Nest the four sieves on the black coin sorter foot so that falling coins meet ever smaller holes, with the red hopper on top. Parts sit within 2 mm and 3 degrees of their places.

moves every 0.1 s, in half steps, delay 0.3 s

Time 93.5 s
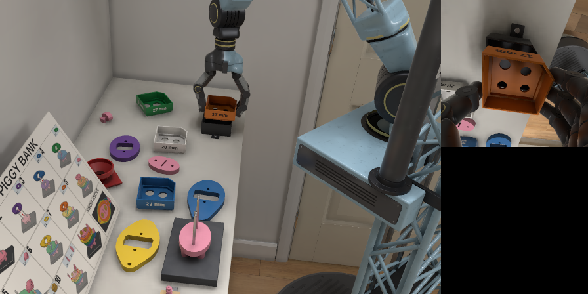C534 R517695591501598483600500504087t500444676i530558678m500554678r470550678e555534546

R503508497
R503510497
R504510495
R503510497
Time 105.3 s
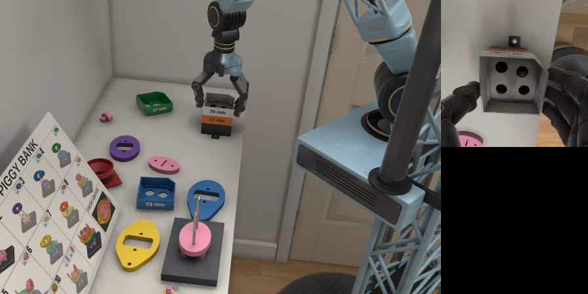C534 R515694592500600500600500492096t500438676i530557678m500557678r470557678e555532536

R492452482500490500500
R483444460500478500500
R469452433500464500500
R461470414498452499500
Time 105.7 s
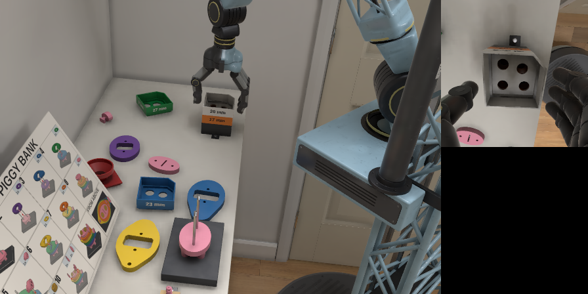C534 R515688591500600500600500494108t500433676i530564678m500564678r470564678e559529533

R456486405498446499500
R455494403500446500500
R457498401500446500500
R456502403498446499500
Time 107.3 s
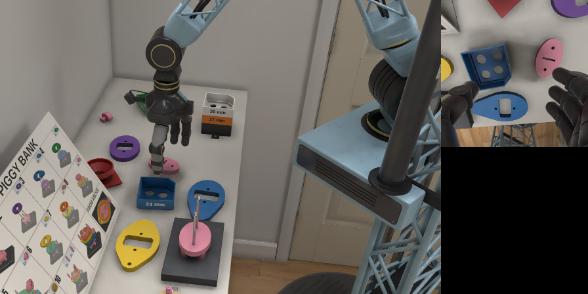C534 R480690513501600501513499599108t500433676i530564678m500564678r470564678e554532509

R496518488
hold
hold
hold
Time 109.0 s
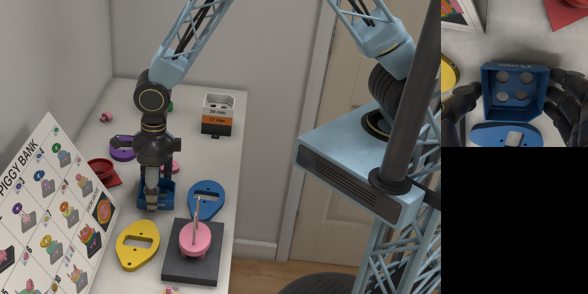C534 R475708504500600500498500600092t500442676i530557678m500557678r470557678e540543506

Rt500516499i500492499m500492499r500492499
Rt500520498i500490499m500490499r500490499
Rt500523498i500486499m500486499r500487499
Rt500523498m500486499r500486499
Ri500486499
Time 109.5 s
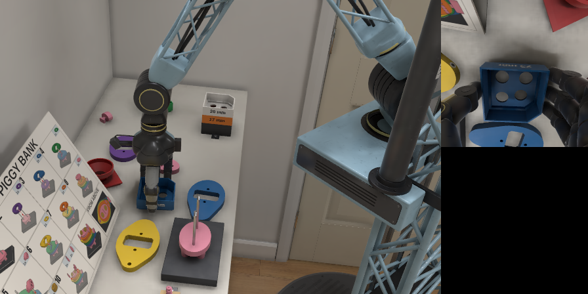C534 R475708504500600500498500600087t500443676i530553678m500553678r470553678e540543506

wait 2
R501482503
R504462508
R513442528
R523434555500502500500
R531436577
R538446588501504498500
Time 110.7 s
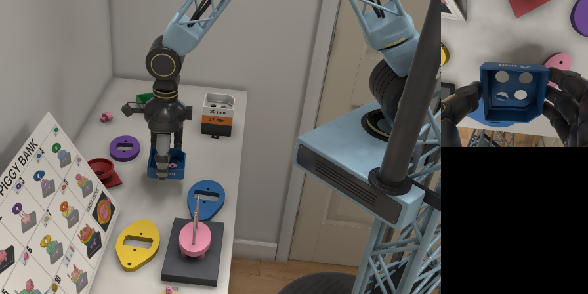C534 R483691521500600500500500600086t500443676i530553678m500553678r470553678e556530516

R541470598
R541472598501504498500
R543476599501504498500
R543478599500504500500
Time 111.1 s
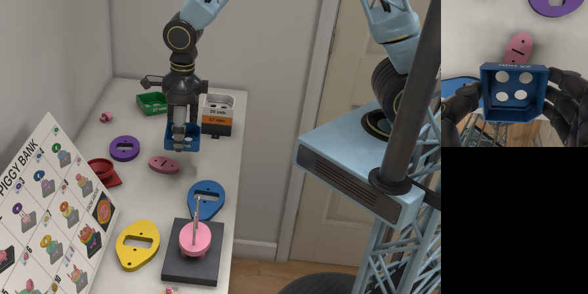C534 R491684542499600500502500600086t500443676i530553678m500553678r470553678e565525525

R545480599500504500500
R545484599501504498500
R542488600501504498500
R540492600
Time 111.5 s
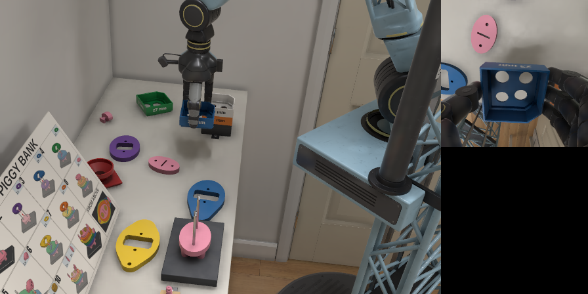C534 R499679560499600500504500600086t500443676i530553678m500553678r470553678e570523531

R542500596500504500500
R537508586
R525516560
R514520533503502499500
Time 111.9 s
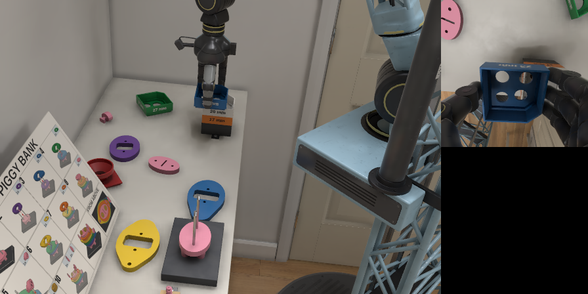C534 R508677581500600499507501600086t500443676i530553678m500553678r470553678e574522538

R507514511
hold
hold
hold
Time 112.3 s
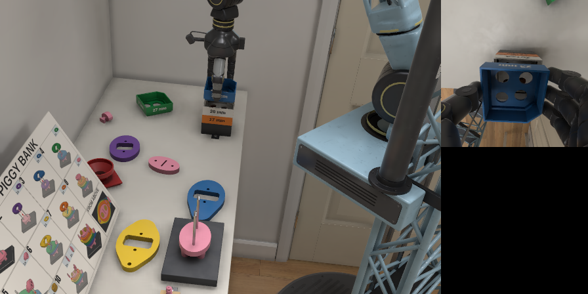C534 R514680595500600499509501600086t500443676i530553678m500553678r470553678e572524545

hold
R499504502
R499508502
R497512501
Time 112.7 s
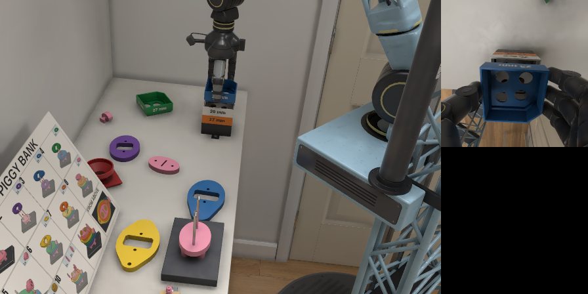C534 R514680595500600500509500600086t500443676i530553678m500553678r470553678e572524545

R497510501
R499510502
R499510502
R500512500
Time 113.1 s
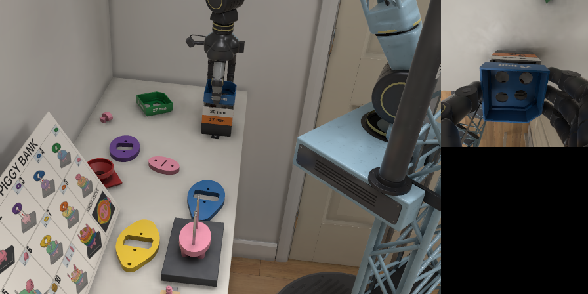C534 R514682595500600500509500600086t500443676i530553678m500553678r470553678e570525546

R498510499
R500510500
R500510500
R500508500
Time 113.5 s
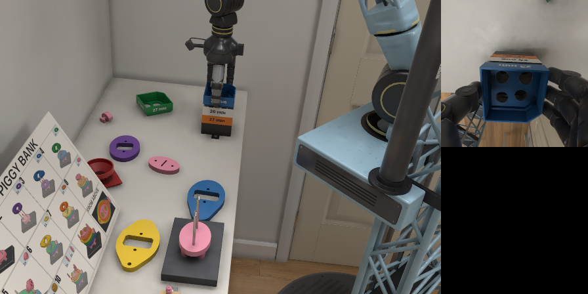C534 R513685596500600500509500600086t500443676i530553678m500553678r470553678e569526547

R500504500
hold
hold
Rt500522498i500487499m500487499r500487499
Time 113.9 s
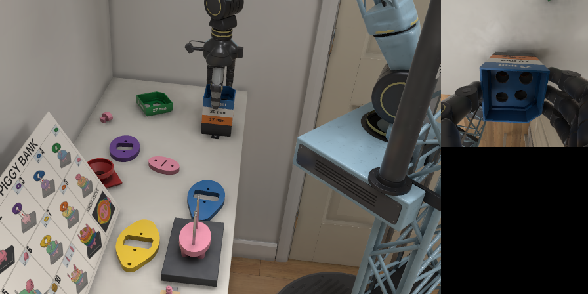C534 R513686596500600500509500600086t500443676i530553678m500553678r470553678e568527548

Rt500511500i500494500m500494500r500494500
R500498500t500499500i500500501m500500501r500500501
Ri500501500m500501500r500501500
hold
Rt500499500i500501500m500501500r500501500
Rt500499500i500501500m500502500r500502500
Rt500495500i500506500m500506500r500506500
Rt500491500i500509500m500509500r500509500
Ri500509500m500508500r500509500
R500486500t500496500
R500468500499498502500r500502500
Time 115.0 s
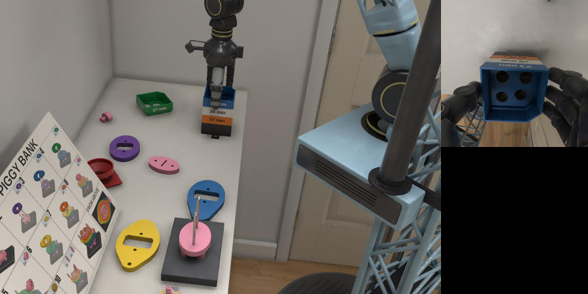C534 R513686596500600500509500600096t500439676i530557678m500558678r470558678e568527547

R485452505499494502500
R465444515500488500500
R437460528501480498500
R414482537501474498500
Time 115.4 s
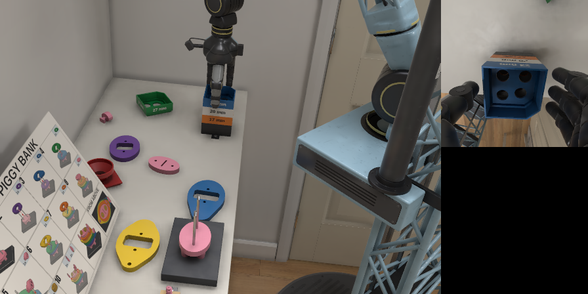C534 R513683596500600500508500600107t500433676i530564678m500564678r470564678e570526546

R404508542498470499500
R401520543498470499500
R404530542500470500500
R405536540501470503500
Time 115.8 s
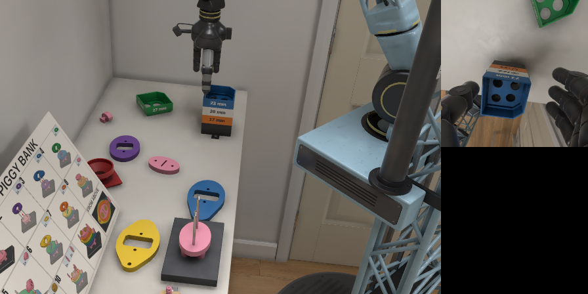C534 R501675601500600500495500600107t500434676i530564678m500564678r470564678e568527547

R407544539501472503500
R412548538501474503500
R421556535501476503500
R431560530501478503500
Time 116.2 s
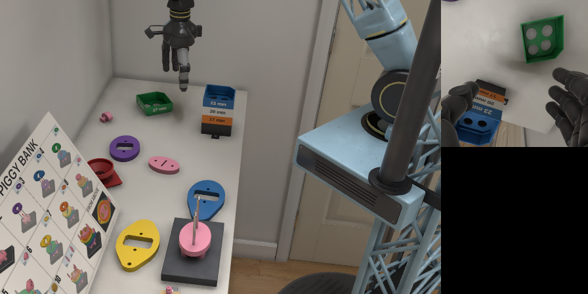C534 R481680609501600500473501596107t500434676i530564678m500564678r470564678e553538557

R453552519501484503500
R478540509
R495522502501498503500
hold
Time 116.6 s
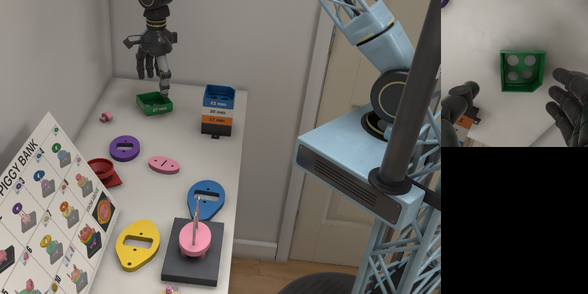C534 R462693617501600500454501589107t500434676i530564678m500564678r470564678e539555567

hold
hold
R502518501
R503538503
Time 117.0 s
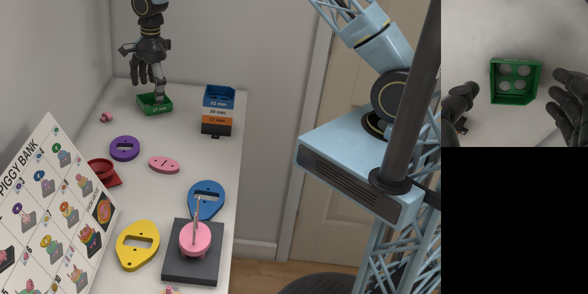C534 R461697618500600500453500588107t500434676i530564678m500564678r470564678e538557568

R504550501
R502546501t500503500i500499500m500499500r500499500
R502534501t500507500i500495500m500496500r500496500
R500520500t500510500i500492500m500492500r500492500
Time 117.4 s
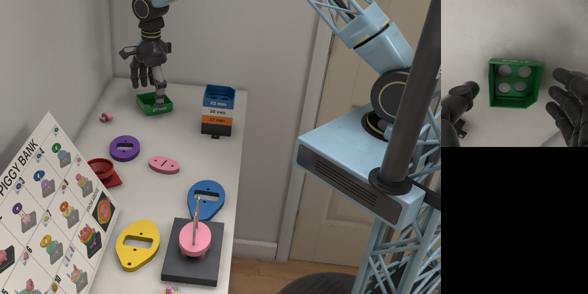C534 R461701618500600500453500588107t500434676i530564678m500564678r470564678e536559569

R500506500t500511500i500489500m500490500r500490500
Ri500489500m500489500r500489500
Ri500495500m500496500r500496500
Rt500494500i500500499m500501500r500501500
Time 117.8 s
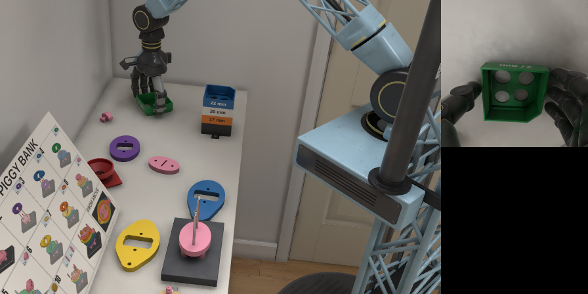C534 R461708618500600500453500588095t500440676i530559678m500559678r470559678e534563570

Rt500504500i500497500m500497500r500498500
Rt500513500i500492500m500493500r500493500
Rt500520499i500488500m500488499r500488499
hold
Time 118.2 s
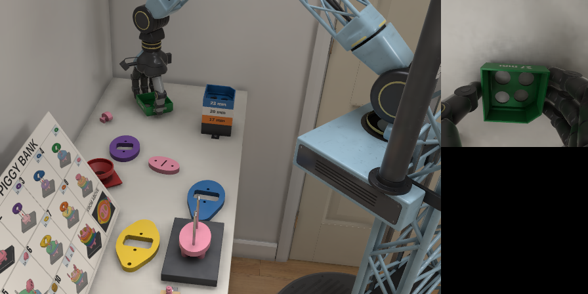C534 R461708618500600500453500588091t500440676i530555678m500555678r470555678e534563570

Rt500522498i500485499m500486499r500486499
Rm500486499
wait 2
R500484500
R502464501
R507434498500502500500
R515412495500504500500
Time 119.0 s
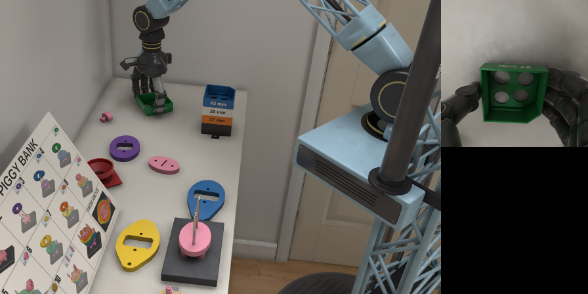C534 R461708618500600500453500588086t500443676i530552678m500552678r470552678e534562570

R528402487500508500500
R543406482500514500500
R556414476498518499500
R565424473499520497500
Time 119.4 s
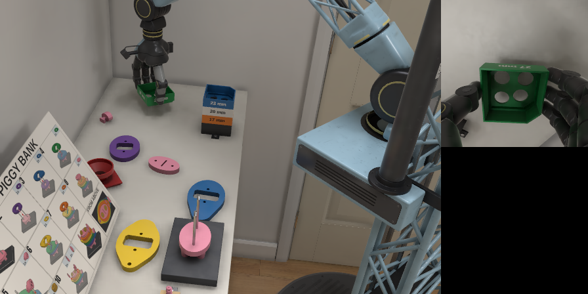C534 R463694617500600500455500589086t500443676i530552678m500552678r470552678e542552566

R576434468499524497500
R584446462499526497500
R590456463499528497500
R593468459499528497500
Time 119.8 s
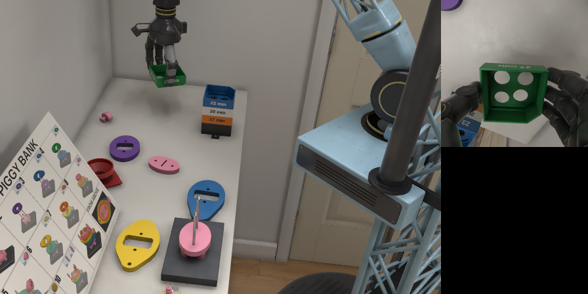C534 R475676612499600500467500594086t500443676i530552678m500552678r470552678e555537557

R596480458498530499500
R596490458498530499500
R592506463501528498500
R580520467499524497500
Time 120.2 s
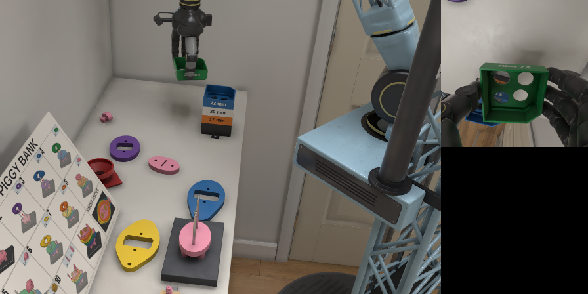C534 R494668604499600500487500599086t500443676i530552678m500552678r470552678e569526548

R551528476499516497500
R525526490499508497500
R508518496
hold
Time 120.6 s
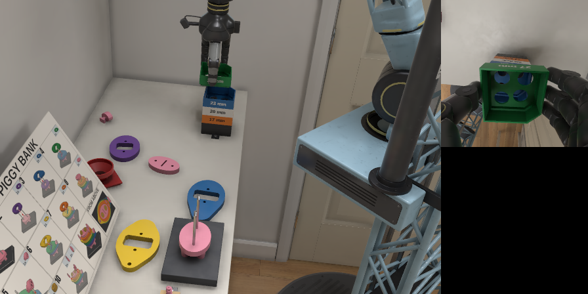C534 R512670596499600500507500600086t500443676i530552678m500552678r470552678e578521543

hold
hold
hold
R500504500
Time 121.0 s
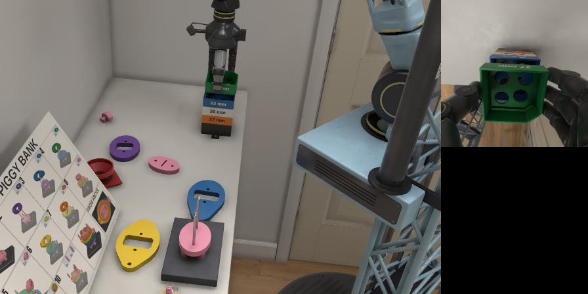C534 R514673596500600500508500600086t500443676i530552678m500552678r470552678e577522543

R498508499
R497510501
R496510501
R497510501
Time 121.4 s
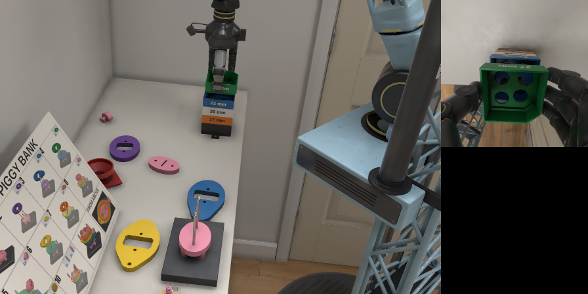C534 R514673596500600500508500600086t500443676i530552678m500552678r470552678e576522543

R497510501
R498512499
R498512499
R500512500
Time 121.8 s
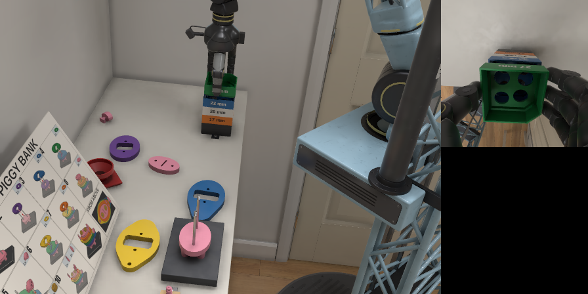C534 R513676596500600500508500600086t500443676i530552678m500552678r470552678e574523544

R502510501
R502508501
R500504500
hold
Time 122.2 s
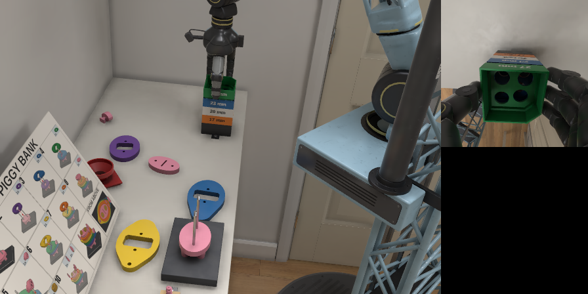C534 R513678596500600500508500600086t500443676i530552678m500552678r470552678e573524545

hold
Rt500519498i500489499m500489499r500489499
R500498500t500508500i500495500m500495500r500495500
Rt500499500i500501500m500501500r500501500
hold
Ri500501500m500501500r500501500
Rt500499500i500501500m500501500r500501500
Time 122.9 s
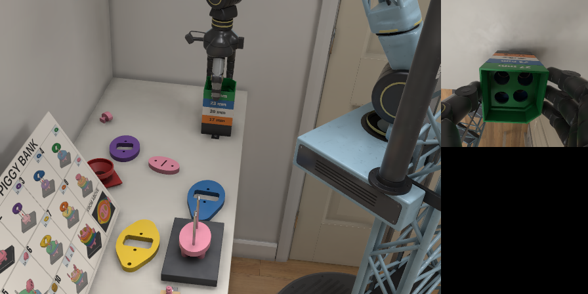C534 R513679596500600500508500600089t500441676i530553678m500553678r470553678e572524546

Rt500498500i500502500m500502500r500502500
Rt500494500i500508500m500508500r500508500
Rt500490500i500511500m500510500r500511500
R500488500t500493500i500509500r500509500
R501470498t500503500i500499500m500500499r500500499
R490448488500498500500t500508500m500496500r500496500
R474434473500494500500
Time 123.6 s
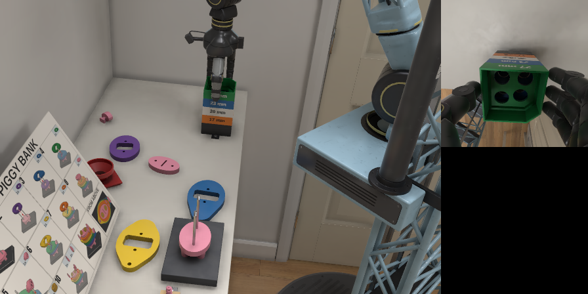C534 R513679596500600500508500600104t500434676i530562678m500562678r470562678e573524545

R452442455500488500500i500495500m500496500r500495500
R436466436500484500500i500499500m500499500r500498500
R425490426500484500500t500496500r500500499
R422504421500482500500t500499500i500499500m500498500r500499500
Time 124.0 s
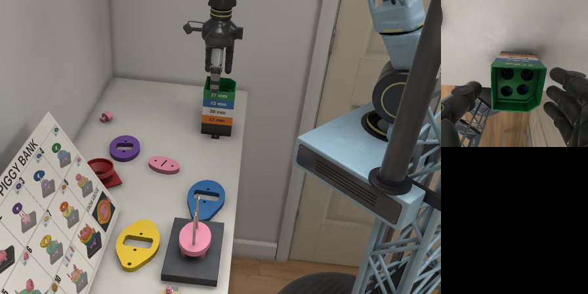C534 R509667592500600500505500600097t500440676i530560678m500559678r470560678e578521540

R424512423500482500500t500501500i500498500r500498500
R425518424500482500500t500511500i500494500m500494500r500494501
R424524423500482500500t500502499i500499500m500499500r500499500
R425526424499482502500i500501500m500501500r500501500
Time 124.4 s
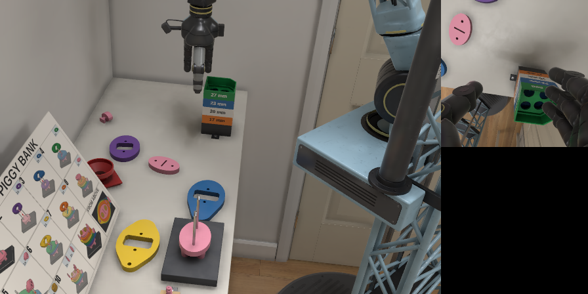C534 R494665576500600500493500600096t500438676i530558678m500558678r470558678e572523536

R425526424497482501500t500497500i500502500m500502500r500502500
R427528427499484502500
R427532427499484502500
R427534425499482502500
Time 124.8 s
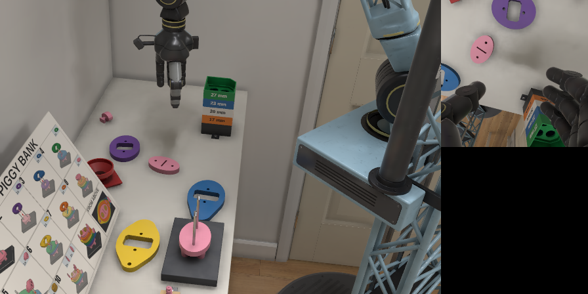C534 R478670560500600500480500598091t500442676i530556678m500556678r470556678e561528533

R427536427499482502500
R429538427499484502500
R429538427500484500500
R430540430499484502500
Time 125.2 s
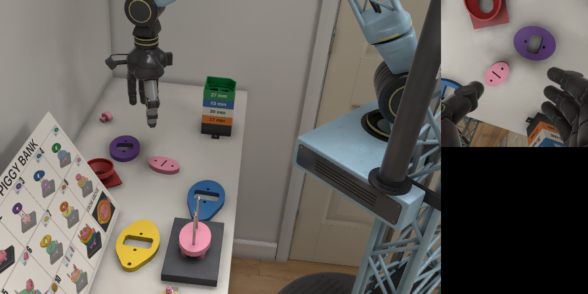C534 R463677544500600500467500595092t500441676i530556678m500556678r470557678e548535529

R431542432499484502500
R438542437499484502500
R452536451499488502500
R469528468499494502500
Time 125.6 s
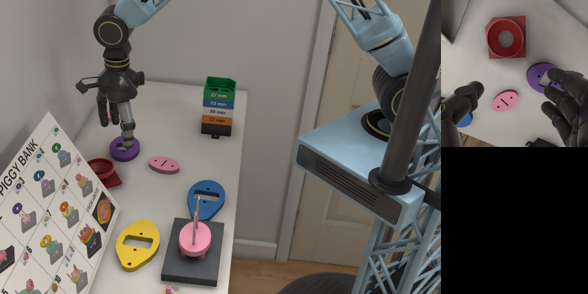C534 R447686529501600500456500590092t500441676i530556678m500556678r470557678e536546524

R486514486
hold
hold
hold
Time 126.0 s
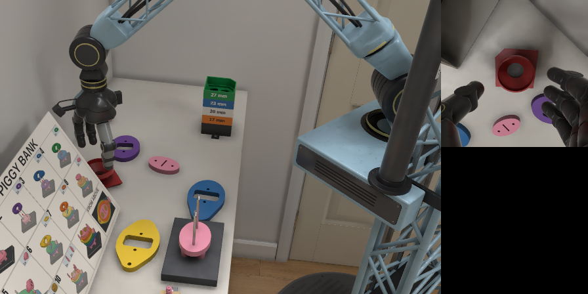C534 R438693519501600500450500587092t500441676i530556678m500556678r470557678e529553521

hold
R499520502
R501538503500498500500
R501550503
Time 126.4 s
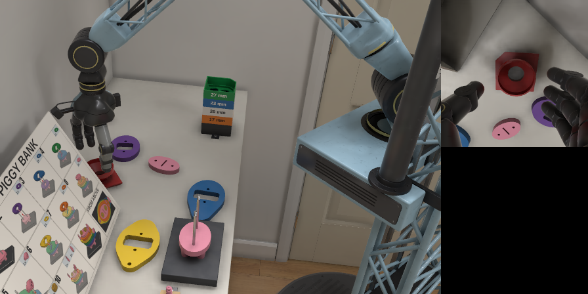C534 R438693519500600500450500587092t500441676i530556678m500556678r470557678e529552521

R500546500t500502500i500499500m500498500r500499500
R502534501t500505500i500495500m500495500r500495500
R500520500t500509500i500492500m500491500r500492500
Rt500511500i500489500m500489500r500489500
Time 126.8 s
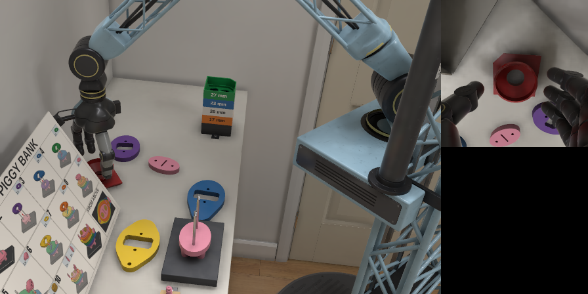C534 R438701520501600500449500586092t500441676i530556678m500556678r470557678e525557521

Rt500511500i500488500m500488500r500488500
Rt500511500i500489500m500490500r500489500
Rt500503500i500500499m500498500r500500499
Rt500511498i500499499m500494499r500499499
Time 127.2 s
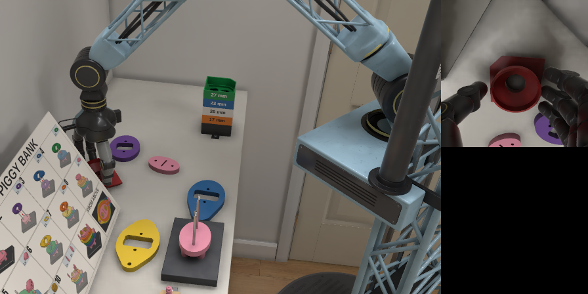C534 R438705520500600500449500586075t500449676i530548678m500547678r470548678e524558521

Rt500518496i500496499m500488498r500496499
Rt500520496i500493499m500486498r500493499
Rt500521496i500490499m500480497r500490499
Rt500521496i500490499m500476497r500491499
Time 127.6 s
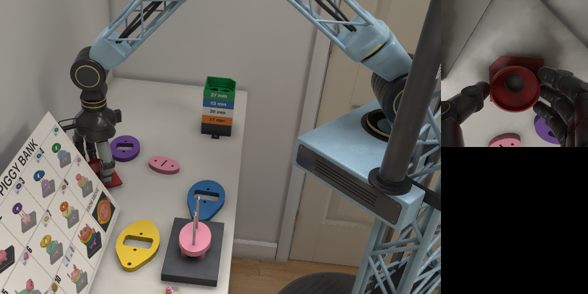C534 R438705520500600500449500586073t500453676i530543677m500548678r470543678e524558521

Rm500475497r500493499
hold
hold
R501482503
R504462506500496500500
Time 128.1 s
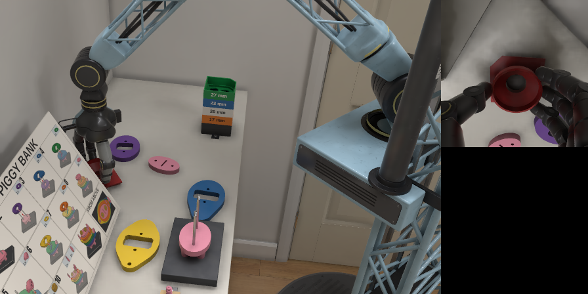C534 R438705520500600500449500586071t500455675i530538677m500549678r470537677e524558521

R522438521500480500500
R539428538500464500500
R552428551500452500500
R557438555500448500500
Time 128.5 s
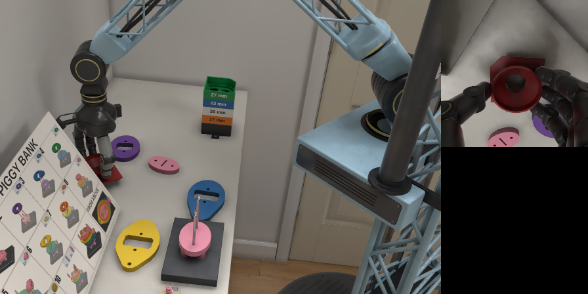C534 R440698521500600500444500583071t500455675i530538678m500549678r470537677e528553522

R557446555500446500500
R556452557501446498500
R556454557501446498500
R557458555501448498500
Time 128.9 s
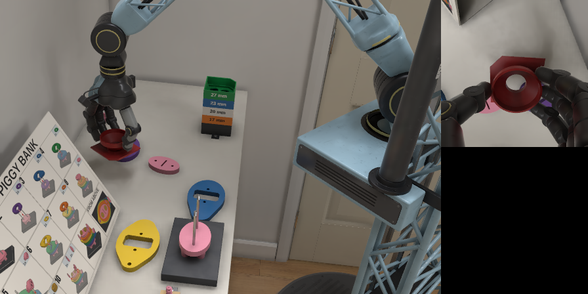C534 R451684532499600500418499557071t500455675i530538678m500549678r470537677e541541532

R559460555501448498500
R556462557499446497500
R556464557498446499500
R556466557500448500500
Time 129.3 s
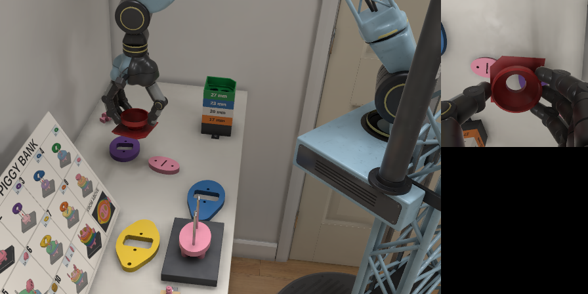C534 R463675544499600501402498521071t500455675i530538678m500549678r470537677e554533540

R557466555500448500500
R555468554501446498500
R556470557501446498500
R556472557500448500500
